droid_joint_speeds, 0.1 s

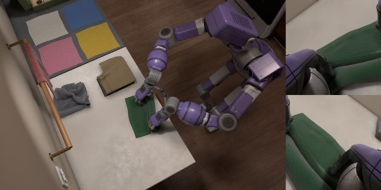R joints 98 25 -71 81 51 -79 53, 613 -75 842, -22 3 -98, 98 0 -22, 46, tips 15 16 125, 21 77 126, 4 77 126, -12 77 122. L joints 97 27 -69 81 51 -79 52, 613 82 842, -22 -4 -98, -98 0 22, 52, tips 15 -17 124, 21 -84 123, 4 -83 125, -11 -83 120. Torso joints 376. Base. Camera 960 571 2415, -20 -39 -90, -89 46 0

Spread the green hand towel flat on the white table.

[-0.10, 0.13, -0.03, 0.29, -0.44, 0.24, 0.25, 0.52, 0.000, 0.000, 0.000, 0.000, 0.000, 0.000, 0.000, 0.000, 0.000, 0.000, 0.000, 0.000, -0.10, 0.13, -0.03, 0.32, -0.45, 0.22, 0.25, 0.46, 0.000, 0.000, 0.000, 0.000, 0.016, 0.009, 0.000, 0.012, -0.001, 0.001, 0.015, 0.004, 0.000, 0.000, 0.000, 0.00]
